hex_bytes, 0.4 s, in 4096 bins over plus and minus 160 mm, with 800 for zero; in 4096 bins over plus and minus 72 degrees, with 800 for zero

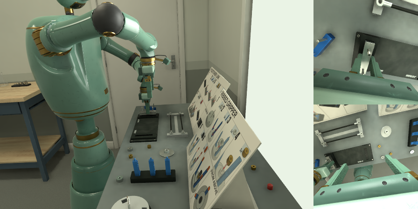R -48 267 950, 0 100 0, -4 0 -100, 110. L -88 465 1219, 0 100 0, -5 0 -100, 23. Base. Camera 508, -3 33 94, 100 8 0

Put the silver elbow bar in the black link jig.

8008008008008008000007FC7FC885800800800FF0800800800
